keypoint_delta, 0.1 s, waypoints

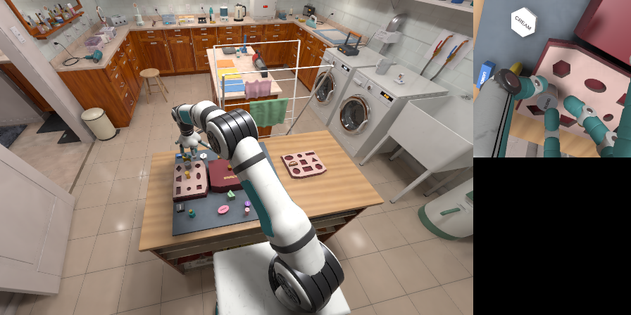R -223 696 630, 0 100 2, -27 2 -96, 29, tips 0 -22 147, 112 -36 130, 13 18 147, -14 19 147, -113 -37 129. Base. Camera 839, 0 76 66, 100 0 0

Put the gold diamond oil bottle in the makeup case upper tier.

R580498546496500491503500506t500505499i500500500m498497499r503498500l500500500 B500500500
